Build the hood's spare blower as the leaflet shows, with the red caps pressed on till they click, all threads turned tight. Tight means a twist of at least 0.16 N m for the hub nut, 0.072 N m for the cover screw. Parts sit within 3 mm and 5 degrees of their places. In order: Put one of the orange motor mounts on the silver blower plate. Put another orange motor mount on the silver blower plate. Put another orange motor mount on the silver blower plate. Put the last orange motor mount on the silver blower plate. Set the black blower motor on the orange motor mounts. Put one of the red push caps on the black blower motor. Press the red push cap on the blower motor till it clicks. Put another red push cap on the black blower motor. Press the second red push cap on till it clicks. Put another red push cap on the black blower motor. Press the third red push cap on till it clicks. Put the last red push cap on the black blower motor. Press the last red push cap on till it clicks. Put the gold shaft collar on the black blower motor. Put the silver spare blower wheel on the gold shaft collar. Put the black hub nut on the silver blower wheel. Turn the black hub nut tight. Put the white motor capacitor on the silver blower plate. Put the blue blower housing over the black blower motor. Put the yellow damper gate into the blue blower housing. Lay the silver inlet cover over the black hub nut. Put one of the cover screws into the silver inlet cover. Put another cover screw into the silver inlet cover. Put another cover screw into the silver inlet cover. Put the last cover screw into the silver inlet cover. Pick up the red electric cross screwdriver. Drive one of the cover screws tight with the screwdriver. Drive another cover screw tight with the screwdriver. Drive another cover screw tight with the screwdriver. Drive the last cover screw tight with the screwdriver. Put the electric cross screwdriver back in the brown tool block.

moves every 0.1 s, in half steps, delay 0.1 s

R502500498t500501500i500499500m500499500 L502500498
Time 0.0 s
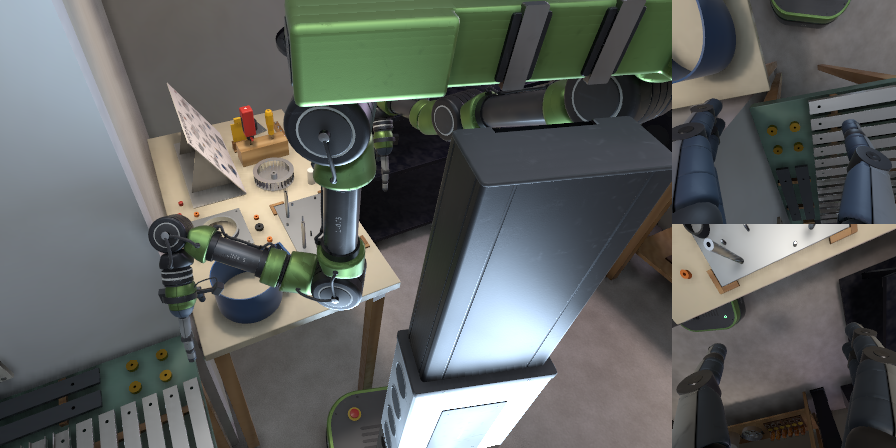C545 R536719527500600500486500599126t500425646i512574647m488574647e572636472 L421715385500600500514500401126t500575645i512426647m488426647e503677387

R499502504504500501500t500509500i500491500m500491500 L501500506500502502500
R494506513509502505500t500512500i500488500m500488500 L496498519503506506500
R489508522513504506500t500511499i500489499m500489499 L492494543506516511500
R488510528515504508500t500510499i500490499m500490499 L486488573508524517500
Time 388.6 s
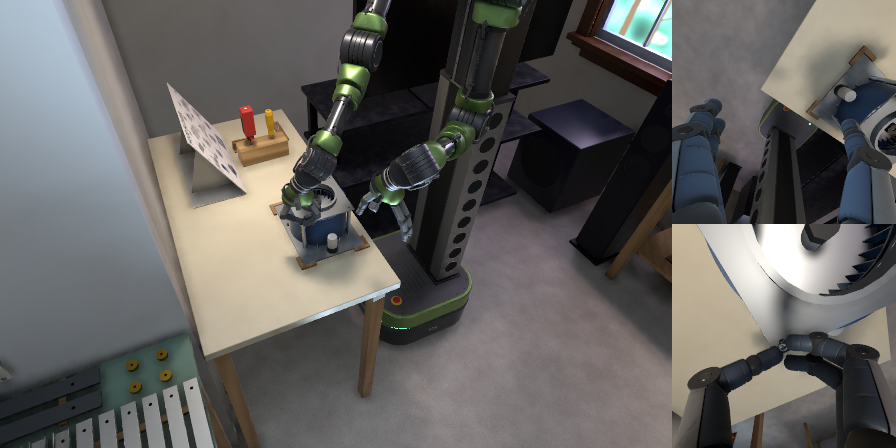C545 R476735485508600505599491507001t500491629i512510631m488507630e519633551 L532707458500600500419499559126t500575646i512426646m488426647e593670518

hold
Rt500499500i500501500m500501500
Rt500497500i500502500m500503500
Rt500496500i500503499m500504500
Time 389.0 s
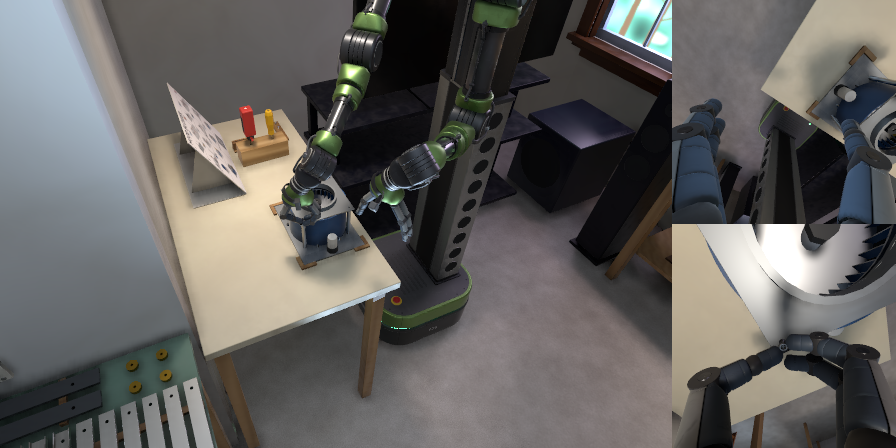C545 R476735485508600505599491507002t500490629i512511631m488507630e519633551 L532707458500600500419499559126t500575646i512426646m488426647e593670518

Rt500495500i500504499m500505500
Rt500494501m500506500
Rt500494501
Rt500495501
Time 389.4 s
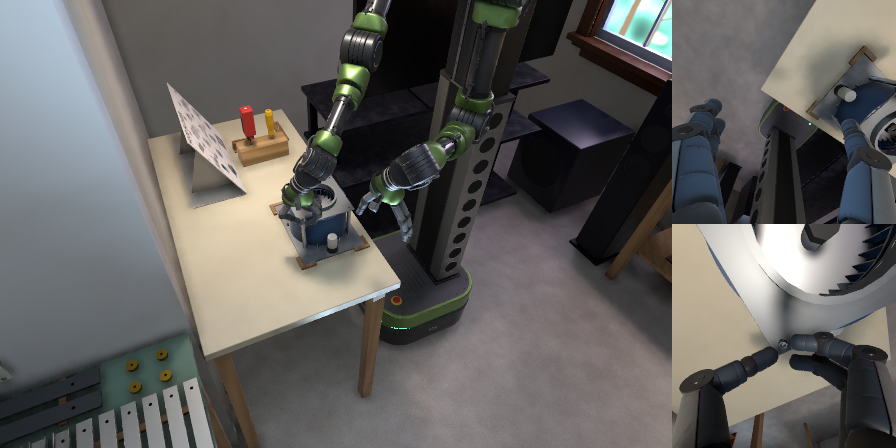C545 R476735485508600505599491507012t500485629i512515630m488513630e519633551 L532707458500600500419499559126t500575646i512426646m488426647e593670518

Rt500496501
Rt500500501
Rt500502500
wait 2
R500488502t500501500
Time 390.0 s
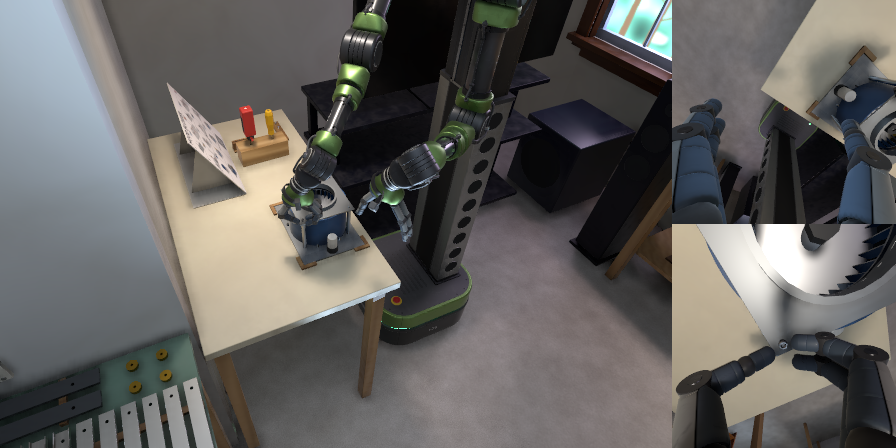C545 R476735485508600505599491507015t500483630i512515630m488515631e519633551 L532707458500600500419499559126t500575646i512426646m488426647e593670518

R500476502
R501458506
R502446516
R502448544498504502500
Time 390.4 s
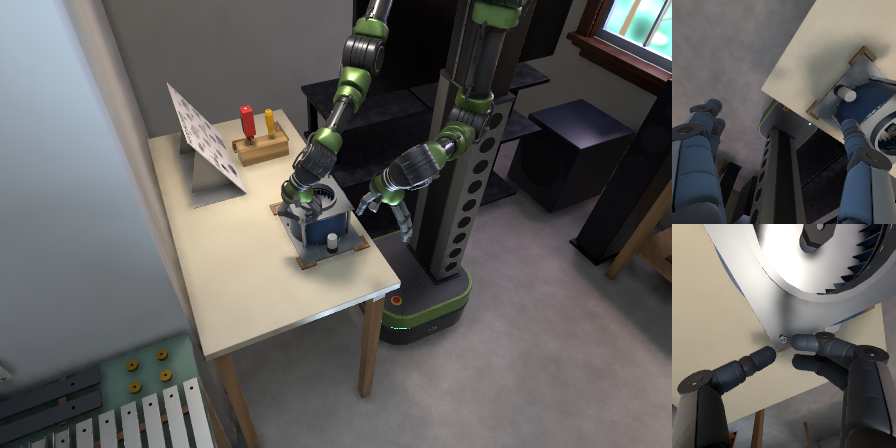C545 R476731485508600505599492506014t500484630i512515630m488515631e521639555 L532707458500600500419499559126t500575646i512426646m488426647e593670518

R502456576500510502500
R503470611500516502500
R502478635500518502500
R502484647500520502500
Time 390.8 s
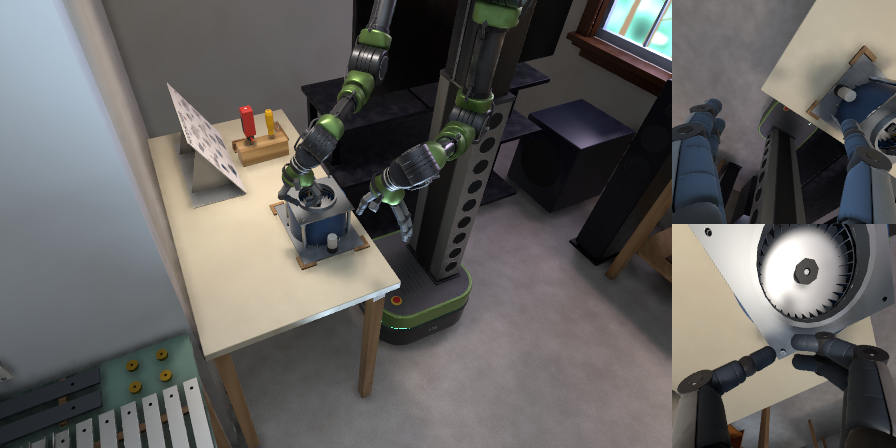C545 R476724496507600504600493501014t500484630i512515630m488515631e526652569 L532707458499600500419499559126t500575646i512426646m488426647e593670518

R501486653500520502500
R501486655500520502500
R501486655502520502500
R502486653502520502500
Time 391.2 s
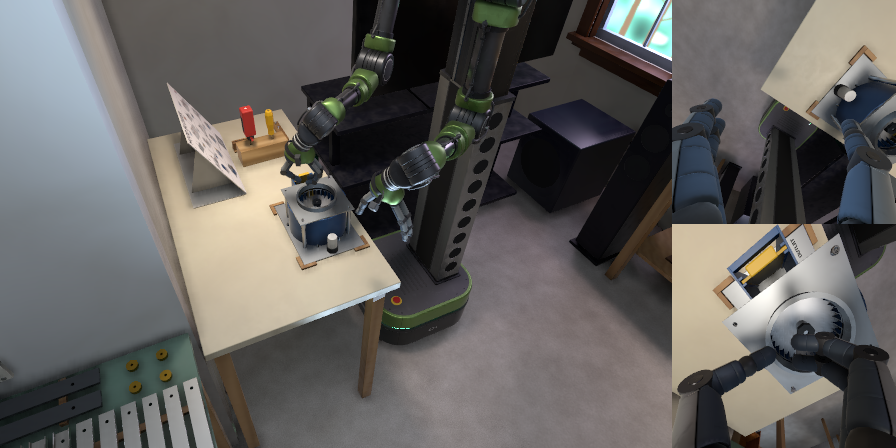C545 R476722520506600503599494491014t500484630i512515630m488515631e532663589 L532707458499600500419499559126t500575646i512426646m488426647e593670518

R502486653502520502500
R502488653500520502500
R501488653501520504500
R501488653501520504500
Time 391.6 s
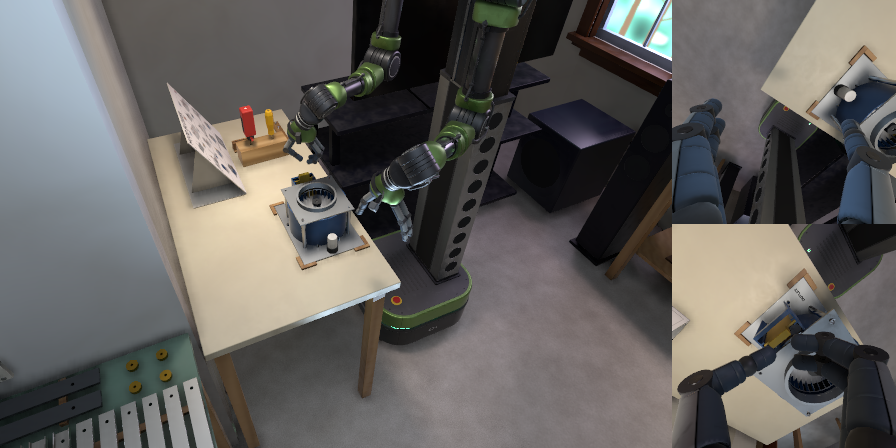C545 R476719543506600502598495480014t500484630i512515630m488515631e540668607 L532707458499600500419499559126t500575646i512426646m488426647e593670518

R498488652503520504500
R492488650502522502500
R484490650502522502500
R476492649500522502500
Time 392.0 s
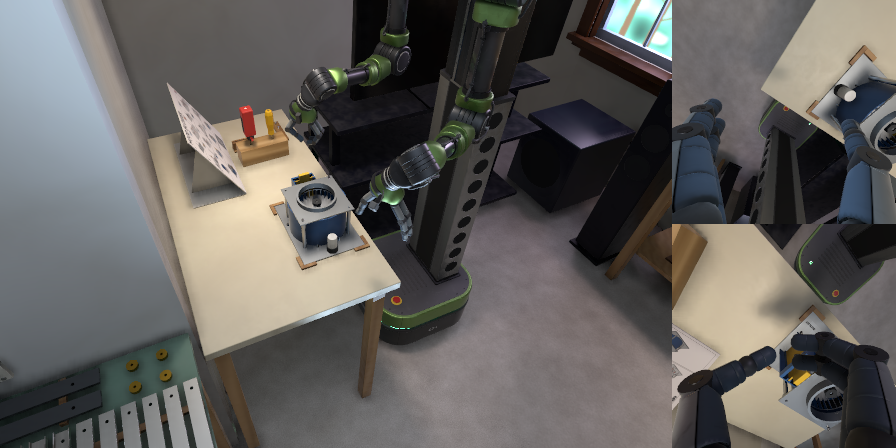C545 R475717567504600502595496469014t500484630i512515630m488515631e549670620 L532707458499600500419499559126t500575646i512426646m488426647e593670518

R467496648501522504500
R457498645501522504500
R451500644503522504500
R442500641501522504500
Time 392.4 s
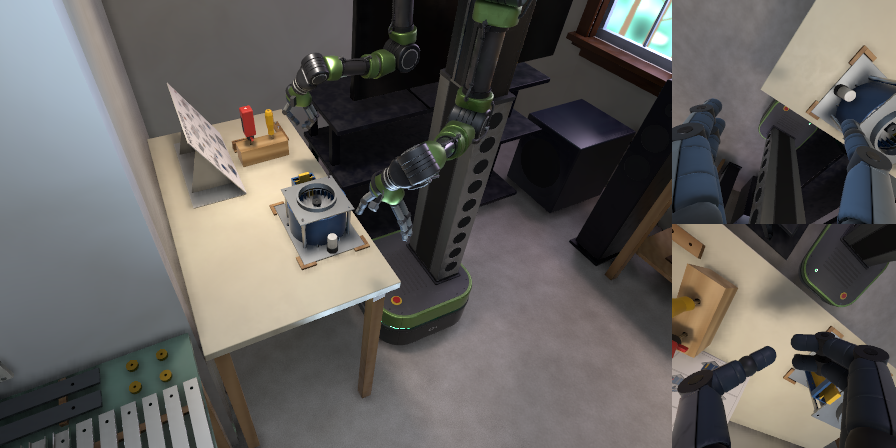C545 R470716590503600501591497458014t500484630i512515630m488515631e558669625 L532707458499600500419499559126t500575646i512426646m488426647e593670518

R440500639501522504500
R436502638501522504500
R436502638503522504500
R434502638503522504500
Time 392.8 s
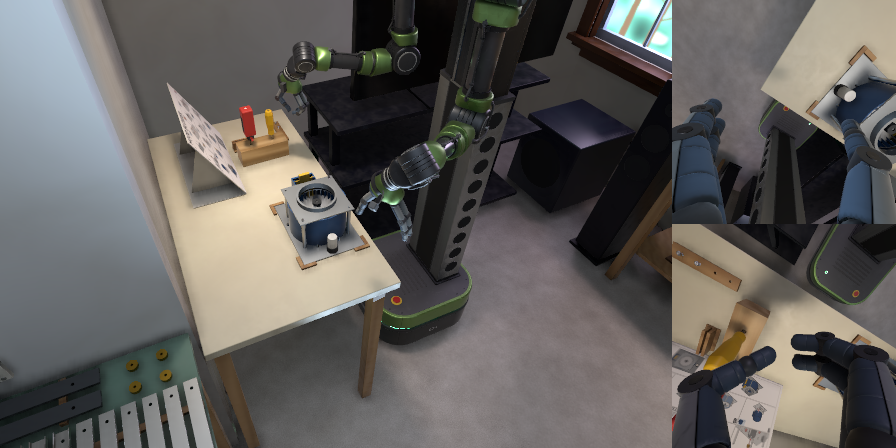C545 R460716611502600500585498447014t500484630i512515630m488515631e558669622 L532707458500600500419499559126t500575646i512426646m488426647e593670518

R434502638500522502500
R434502638500522502500
R436506638500522502500
R439520633501522504500
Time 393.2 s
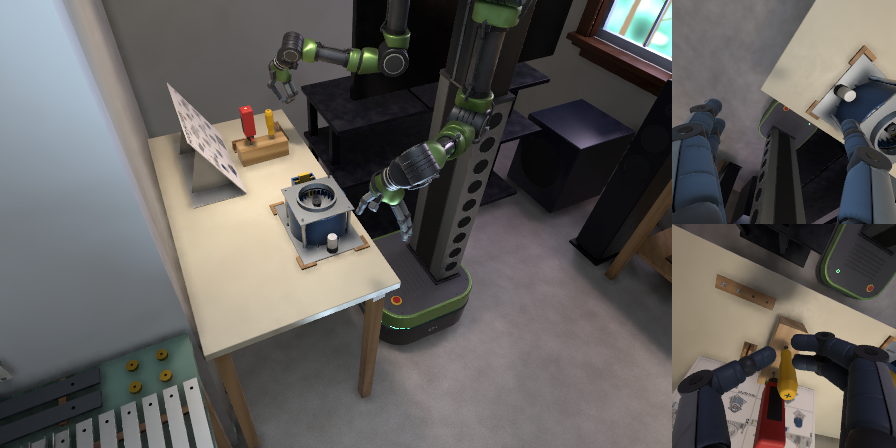C545 R450716633502600500578499437014t500484630i512515630m488515631e550670619 L532707458499600500419499559126t500575646i512426646m488426647e593670518

R442540625501520504500
R455574601500516502500
R465606573502512502500
R482632543
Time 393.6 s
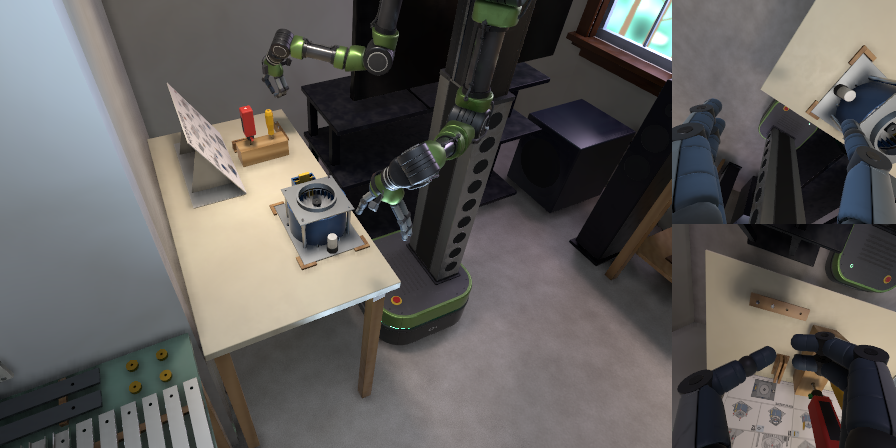C545 R441723651500600499571499430014t500484630i512515630m488515631e539669621 L532707458500600500419499559126t500575646i512426646m488426647e593670518

R491644519
R499642506
R502630500500500502500
R502602498
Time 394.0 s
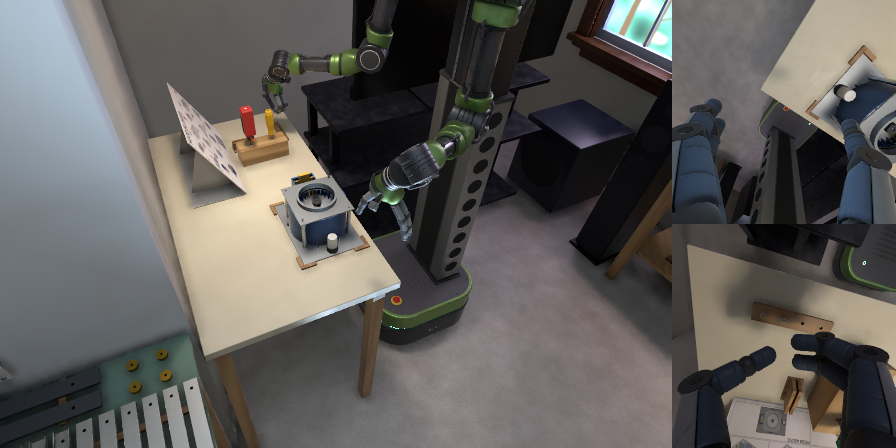C545 R439745655500600500569500428014t500484630i512515630m488515631e533668623 L532707458500600500419499559126t500575646i512426646m488426647e593670518

R502572498
R502542498
hold
R502508500
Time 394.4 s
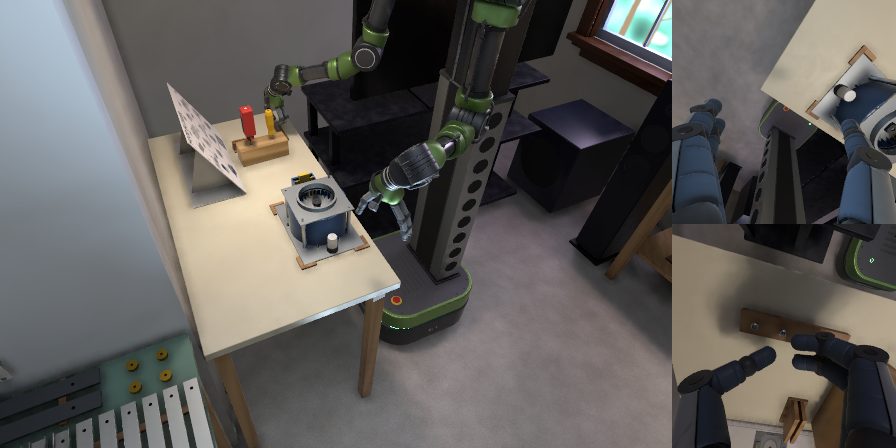C545 R439756655500600500569500428014t500484630i512515630m488515631e529667624 L532707458500600500419500559126t500575646i512426646m488426647e593670518

hold
hold
R500514500497500496500
R500526502495500495500
R500536502495500493500
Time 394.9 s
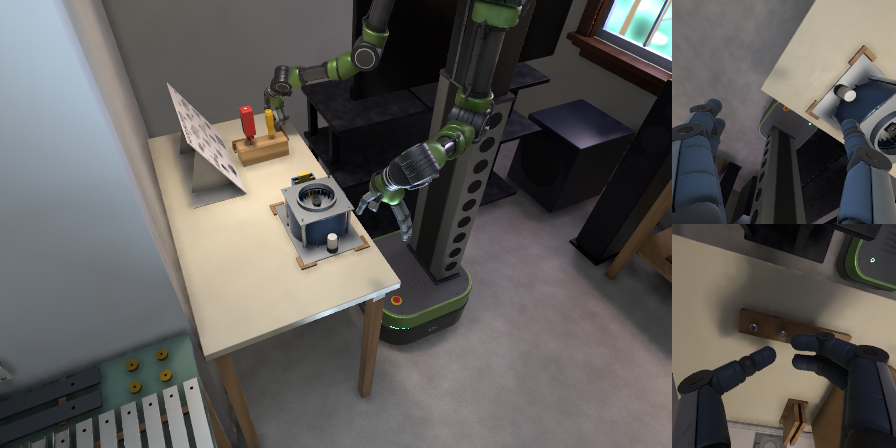C545 R439757655500600499569500428014t500484630i512515630m488515631e528667624 L532707458500600500419500559126t500575646i512426646m488426647e593670518

R500540502495500495500
R500536500
R502530500498500498500
R502520500
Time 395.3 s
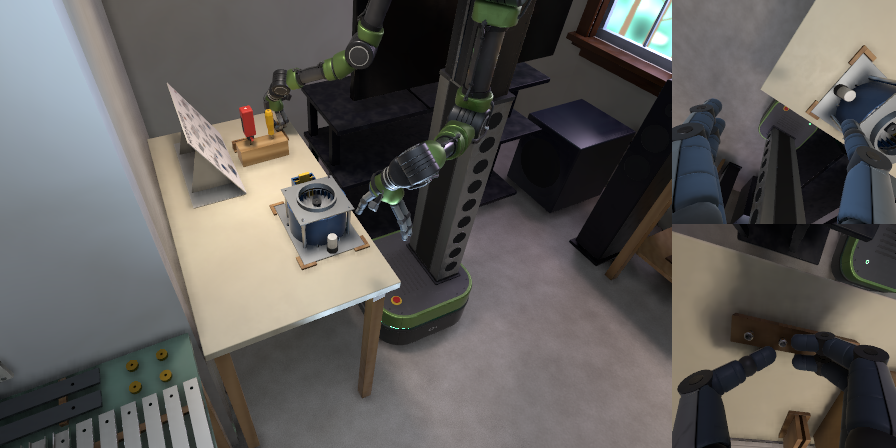C545 R439762655503600497569495428014t500484630i512515630m488515631e523666626 L532707458500600500419500559126t500575646i512426646m488426647e593670518

hold
hold
hold
Rt500499501
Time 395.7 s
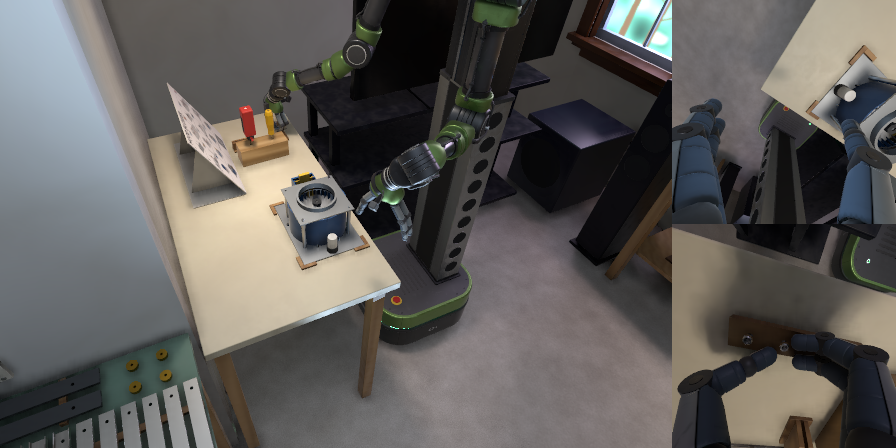C545 R439764655503600497569495428014t500484629i512515630m488515631e521665626 L532707458499600500419499559126t500575646i512426646m488426647e593669518

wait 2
Rt500503501i500495500m500495500
hold
Rt500504501i500495500m500495500
Rt500504501i500495500m500495500
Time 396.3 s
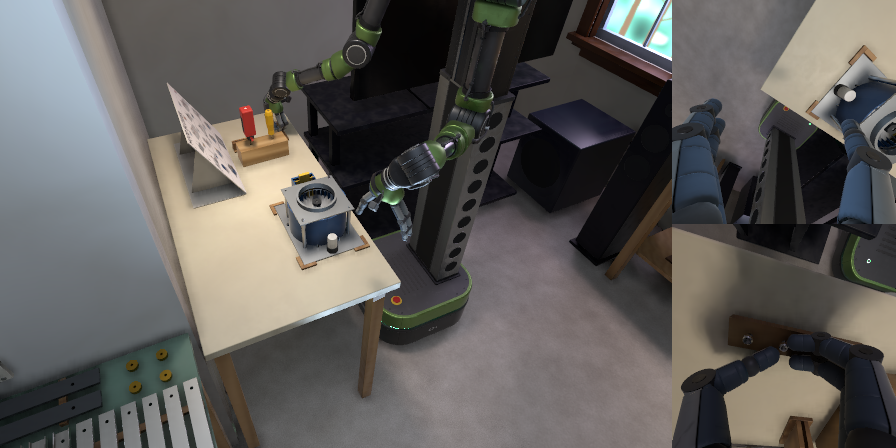C545 R438764655503600497569495428007t500487628i512511631m488511631e521665626 L532707458500600500419499559126t500575646i512426646m488426647e593670518

Rt500504501i500495500m500495500
Rt500498501i500500499m500495500
Rt500499501i500499499m500500499
Rt500499500
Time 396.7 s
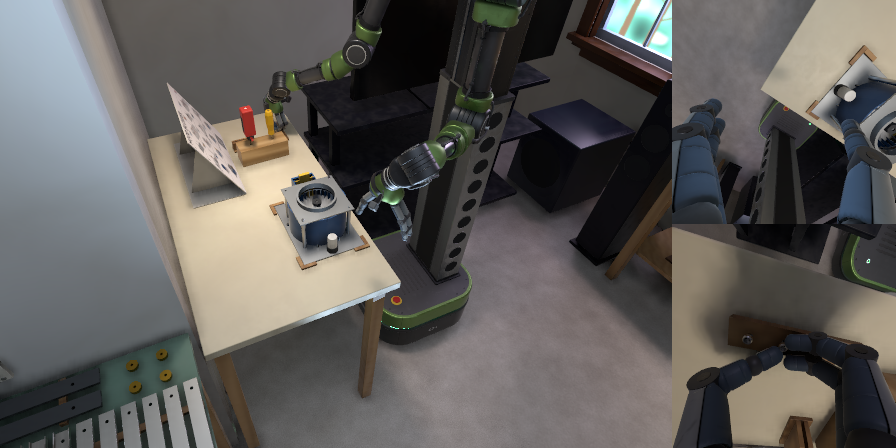C545 R439764655503600496569495428001t500490629i512510631m488506631e521665626 L532707458500600500419499559126t500575646i512426646m488426647e593670518

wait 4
R504506499
hold
R504508499
hold
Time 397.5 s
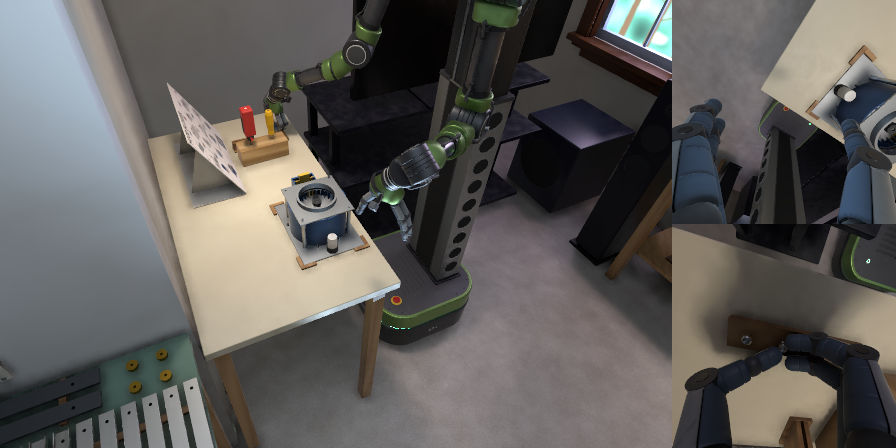C545 R439764655503600496569495428002t500490628i512510631m488507630e521665626 L532707458500600500419499559126t500575646i512426646m488426647e593670518

R504506499
R504502499
R504500499
R504496499
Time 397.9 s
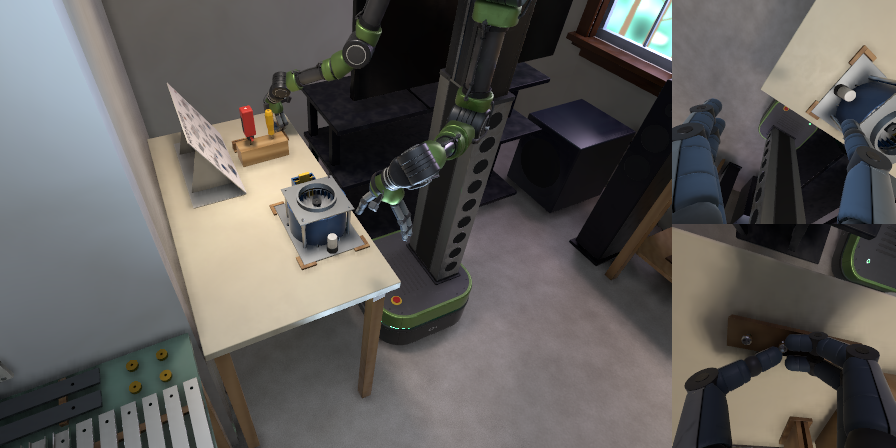C545 R439764655503600496569495428002t500489628i512510631m488507630e521665626 L532707458500600500419499559126t500575646i512426646m488426647e593670518

R502494500
hold
hold
hold
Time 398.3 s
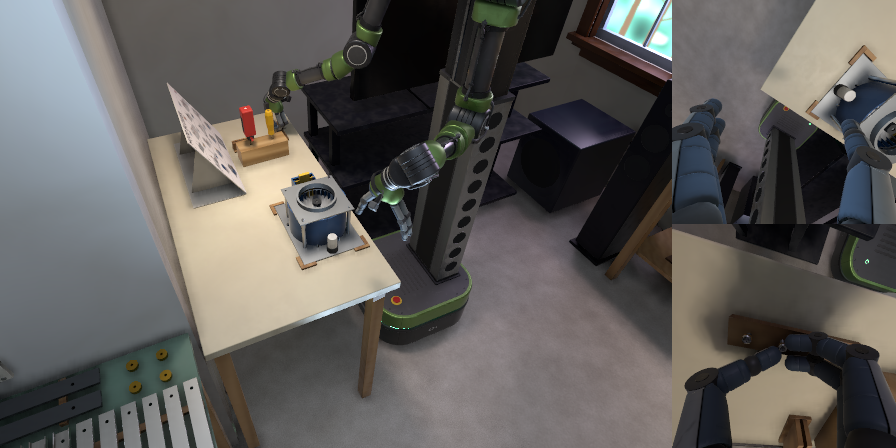C545 R439763655504600496569495428003t500489629i512510631m488507630e522666626 L532707458500600500419500559126t500575646i512426646m488426647e593670518

hold
R502490500
R502476500
R502460500
R502448500
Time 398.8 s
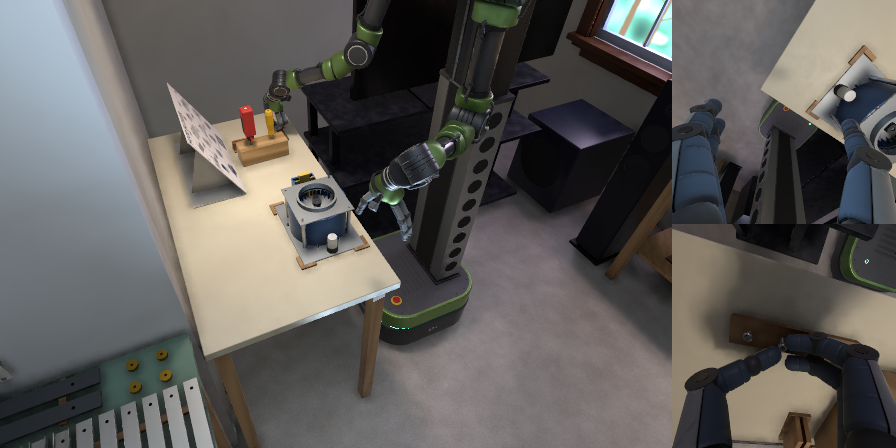C545 R439762655504600496569495428003t500489629i512510631m488507630e523666626 L532707458500600500419500559126t500575646i512426646m488426647e593670518

R505432495
R510420487500496500500
R518402469500492500500
R524388452500488500500
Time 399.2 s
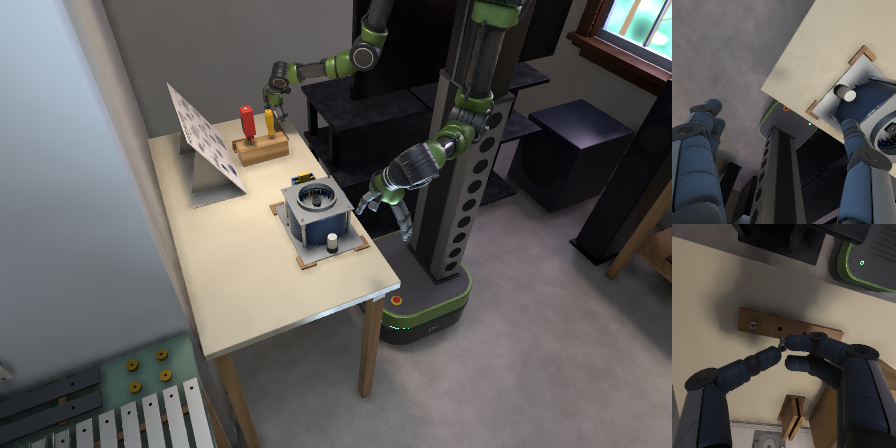C545 R439752655503600496570495428003t500489629i512510631m488507630e528667624 L532707458500600500419500559126t500575646i512426646m488426647e593670518

R530378439500486500500
R535376431500484500500
R542384420500482500500
R546396407500480500500
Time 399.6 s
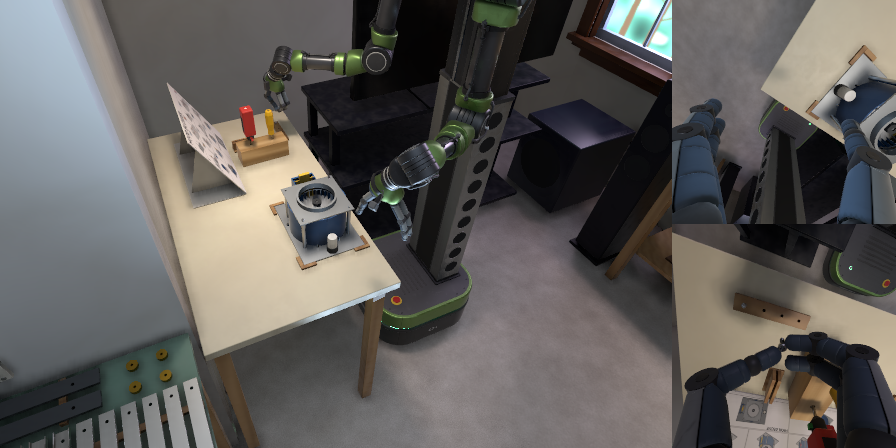C545 R443734646503600497574496433003t500489629i512510631m488507630e539669621 L532707458500600500419500559126t500575646i512426646m488426647e593670518

R552416394500476500500
R559436383500472500500
R562460375500470500500
R565480370498470498500
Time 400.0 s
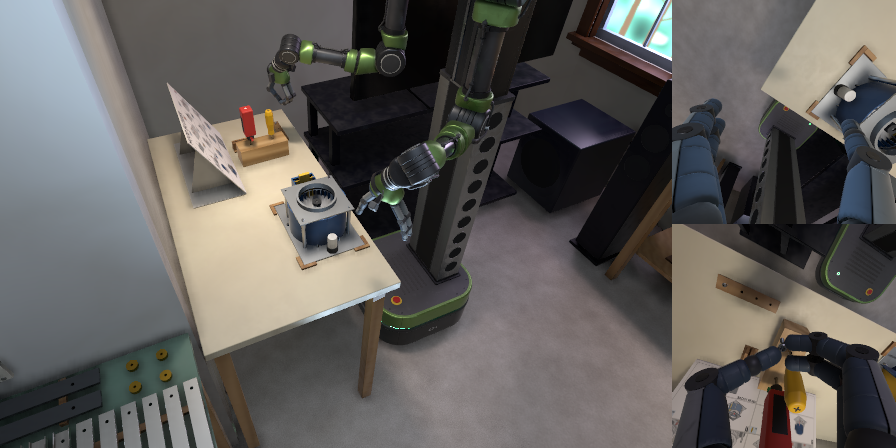C545 R450719631503600498582497443003t500489629i512510631m488507630e549670619 L532707458500600500419500559126t500575646i512426646m488426647e593670518

R567494366498470498500
R567500366498470498500t500501500
R567502366500470500500
R565502366500468500500
